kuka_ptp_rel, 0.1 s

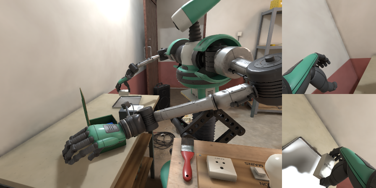R joints 66 87 -74 122 40 -68 59, 454 -411 96, -7 -25 -96, 96 -27 0, 76, tips 15 1 125, 21 91 125, 4 92 125, -13 90 122, -27 90 109. L joints 92 86 -109 114 -18 -48 127, 576 431 168, 70 7 -71, -62 -44 -65, 62, tips 15 -8 124, 21 -85 125, 3 -85 125, -12 -86 121, -28 -88 109. Torso joints 241. Base. Camera 425 812 456, -9 -95 -31, -99 11 -6

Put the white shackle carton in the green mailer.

R: PTP_REL {A1 4.64, A2 -3.17, A3 -3.42, A4 -0.06, A5 0.14, A6 -2.14, A7 0.22}
R: GRIP(61.1)
L: PTP_REL {A1 0.00, A2 0.06, A3 -0.01, A4 0.05, A5 -0.03, A6 0.00, A7 0.02}
